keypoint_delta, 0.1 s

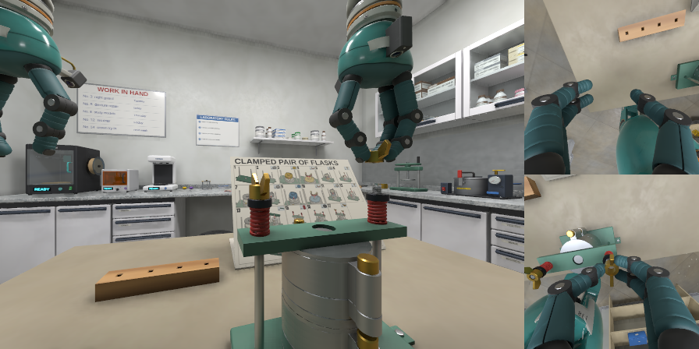R 146 -32 228, 3 100 2, 99 -3 14, 10, tips 0 -16 145, 12 11 146, -12 11 146. L -301 -39 214, 0 100 0, 100 0 -1, 53, tips 0 36 145, 12 -35 146, -12 -34 146. Base. Head 21 0. Camera 212, 0 0 100, 100 0 0

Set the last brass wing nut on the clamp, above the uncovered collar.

R494506492508500500488500495t500511495i500491497m500491496 L500500500t500500500i500500500m500500500 B500500500
